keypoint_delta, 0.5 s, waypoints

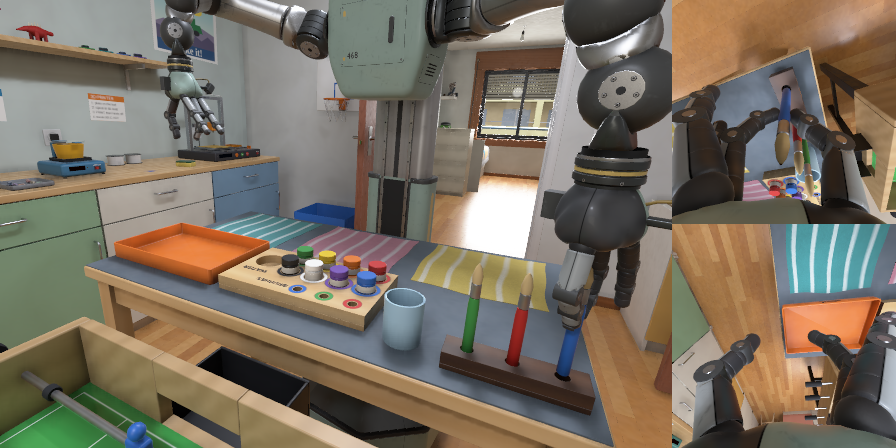R -389 47 952, 0 100 -1, 88 -1 -47, 56, tips 0 -38 145, 23 99 132, 0 36 147, -23 99 132. L 279 203 356, 4 100 2, -78 5 -62, 8, tips 0 15 144, 23 -77 145, 0 -11 146, -23 -78 145. Base. Camera 318, 1 29 96, 100 -2 0

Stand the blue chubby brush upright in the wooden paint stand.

R500500500496500502504500498t500499500i500504496m500500500r500504496 L497446506507499505494500495t500488495i500499500m500518492r500501500 B500500500
